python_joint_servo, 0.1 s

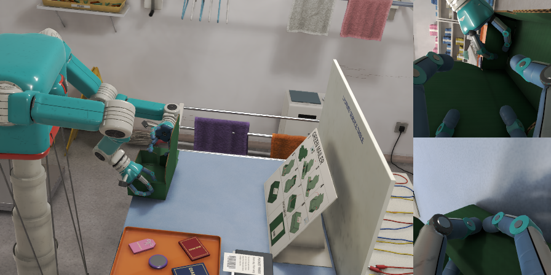R joints 89 23 -123 111 29 -78 8, 452 -127 37, 72 -11 -69, -38 76 -52, 19, tips 0 -10 120, 10 0 121, 0 22 120, -20 0 121. L joints 36 14 -14 58 103 -87 -37, 480 59 107, -19 -97 -15, -77 24 -59, 79, tips 0 46 123, 46 0 123, 0 -46 123, -38 0 123. Torso joints 559. Base. Camera 481 -1591 1087, 9 87 -49, 99 -5 9
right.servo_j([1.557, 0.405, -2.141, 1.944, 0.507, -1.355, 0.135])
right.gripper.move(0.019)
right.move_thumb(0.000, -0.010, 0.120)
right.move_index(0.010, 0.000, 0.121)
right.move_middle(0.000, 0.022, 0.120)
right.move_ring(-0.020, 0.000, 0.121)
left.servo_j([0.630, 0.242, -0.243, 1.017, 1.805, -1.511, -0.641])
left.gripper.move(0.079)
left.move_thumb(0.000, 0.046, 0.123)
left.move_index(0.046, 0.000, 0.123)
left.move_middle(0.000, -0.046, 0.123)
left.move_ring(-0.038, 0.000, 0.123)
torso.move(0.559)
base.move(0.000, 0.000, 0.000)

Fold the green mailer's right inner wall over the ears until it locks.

right.servo_j([1.558, 0.404, -2.141, 1.943, 0.508, -1.355, 0.134])
right.gripper.move(0.004)
right.move_thumb(0.000, -0.007, 0.119)
right.move_index(0.009, 0.000, 0.119)
right.move_middle(0.000, 0.020, 0.119)
right.move_ring(-0.019, 0.000, 0.121)
left.servo_j([0.621, 0.243, -0.249, 1.010, 1.807, -1.521, -0.613])
left.move_thumb(0.000, 0.047, 0.123)
left.move_ring(-0.049, 0.000, 0.123)
